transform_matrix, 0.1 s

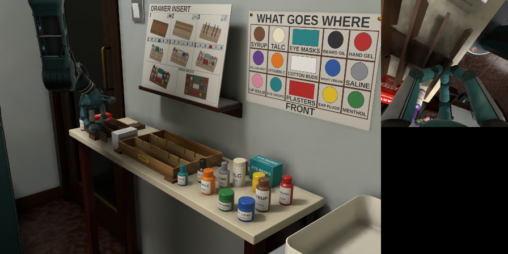R 246 350 861, 0 0 -100, -97 -23 0, 1, tips 0 -12 153, 6 3 151, -6 3 152. Base. Camera -54 -1131 1335, 41 86 -31, 90 -44 -1
matrix: 0.231 -0.973 -0.001 0.246 -0.973 -0.231 -0.004 0.350 0.003 0.002 -1.000 0.861; gripper: 0.001; thumb: 0.000 -0.012 0.153; index: 0.006 0.003 0.151; middle: -0.006 0.003 0.152
base: 0.000 0.000 0.000

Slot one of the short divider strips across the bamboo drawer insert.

matrix: 0.231 -0.973 -0.001 0.246 -0.973 -0.231 -0.003 0.350 0.003 0.001 -1.000 0.867; gripper: 0.019; thumb: 0.000 0.012 0.139; index: -0.018 -0.010 0.133; middle: 0.018 -0.010 0.133
